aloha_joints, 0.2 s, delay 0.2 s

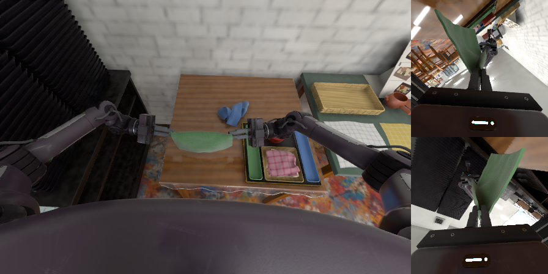R joints 47 42 -75 67 -50 70 -28, 451 -83 885, -19 98 2, -77 -14 -63, 7. L joints 40 49 -60 67 -68 63 -41, 449 158 885, -9 -99 -7, 76 -12 64, 5. Torso joints 739. Base. Head 3 60. Camera 123 4 1433, 50 3 -87, 5 -100 0
[0.692, 0.858, -1.053, 1.174, -1.184, 1.097, -0.724, 0.05, 0.818, 0.738, -1.315, 1.173, -0.874, 1.213, -0.489, 0.06, 0.739, 0.000, 0.000, 0.000, 0.051, 1.046]

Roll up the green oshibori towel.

[0.600, 0.840, -0.918, 1.171, -1.232, 1.047, -0.464, 0.05, 0.685, 0.734, -1.135, 1.182, -0.938, 1.154, -0.267, 0.06, 0.739, 0.000, 0.000, 0.000, 0.051, 1.046]
